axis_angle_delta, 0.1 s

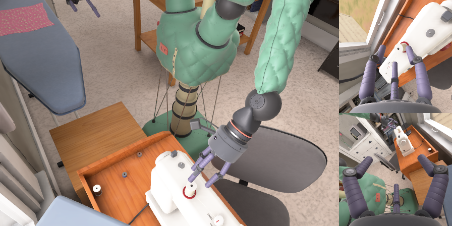R 497 -81 1205, -1 96 -27, 100 1 0, 102. L 518 624 1066, 60 1 -80, -38 -88 -30, 52. Camera 771 784 1629, -41 -51 -76, -82 56 7

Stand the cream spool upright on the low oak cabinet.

right position: 0.0 0.0 0.0; rotation: 0.67 -0.74 -0.09 0.1
left position: 0.2 0.0 -0.4
